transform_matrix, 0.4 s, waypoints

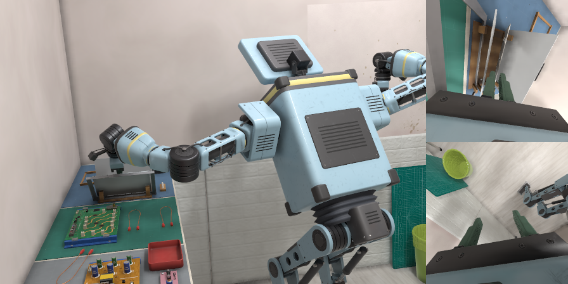R 197 -471 1027, -1 0 -100, -74 68 0, 67. L 327 703 897, 58 -16 -80, 77 -21 60, 9. Base. Camera -1377 1008 1411, 90 -37 -24, -39 -92 -6
right matrix: -0.677 -0.736 -0.005 0.197 -0.736 0.677 -0.002 -0.471 0.005 0.003 -1.000 1.027; gripper: 0.067
left matrix: 0.259 0.774 0.578 0.327 0.966 -0.206 -0.157 0.703 -0.003 0.599 -0.801 0.897; gripper: 0.009
base: 0.000 0.000 0.000

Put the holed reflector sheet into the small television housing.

right matrix: -0.677 -0.736 -0.005 0.197 -0.736 0.677 -0.001 -0.471 0.005 0.003 -1.000 1.027
left matrix: 0.259 0.774 0.577 0.336 0.966 -0.206 -0.156 0.701 -0.002 0.598 -0.801 0.885; gripper: 0.010
